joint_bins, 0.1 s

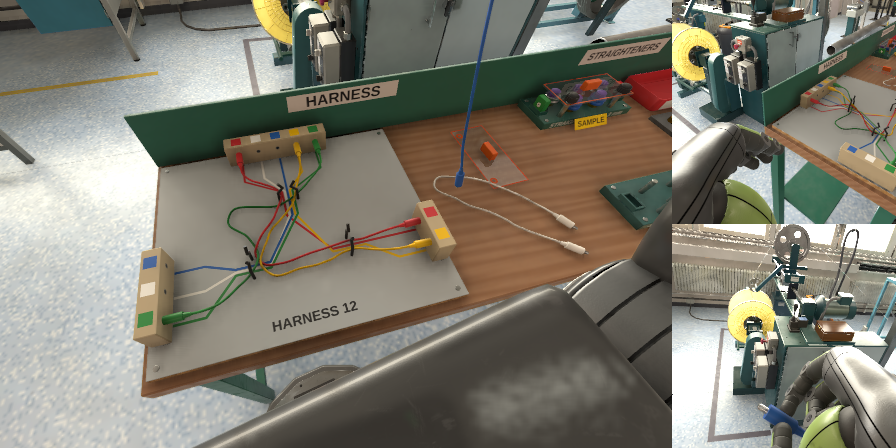R joints 159 40 -94 77 -86 100 -103, 415 -236 608, 42 31 -85, 80 -57 19, 0, tips 18 36 106, 19 56 108, 7 45 63, -10 43 56, -22 42 51. L joints -34 109 31 60 160 -96 -42, 394 457 258, -34 -51 -79, -77 64 -8, 96, tips 15 12 123, 21 -106 124, 4 -106 125, -13 -107 122, -28 -104 102. Torso joints 410. Base. Head -23 57. Camera 86 -26 486, 51 -21 -84, -39 -92 0

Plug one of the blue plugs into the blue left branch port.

128 128 128 128 128 128 128 0 128 128 128 128 128 128 128 128 128 128 128 128 128 128 128 128 128 128 128 128 128 128 255 128 128 128 128 128 128 128 128 128 128 128 128 128 128 128 128 128 128 128 128 128
